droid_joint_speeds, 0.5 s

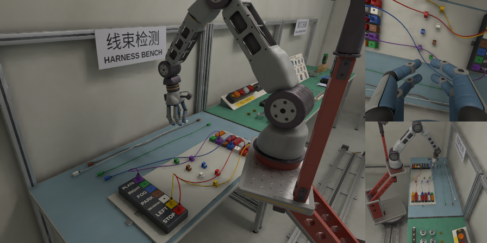R joints 17 35 112 -3 45 -98, 620 -142 1031, -21 3 -98, 12 99 0, 17, tips 19 -16 146, 18 17 146, -18 17 147, -18 -17 147. Torso joints 566. Base. Camera 236 792 1527, 33 -84 -44, -93 -38 3

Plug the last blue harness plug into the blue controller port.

[-0.38, 0.15, -0.17, 0.01, -0.26, -0.62, 0.86, 0.000, 0.000, 0.000, 0.000, 0.000, 0.000, 0.000, 0.000, 0.000, 0.000, 0.000, 0.000, 0.000, 0.000, 0.000, 0.000]
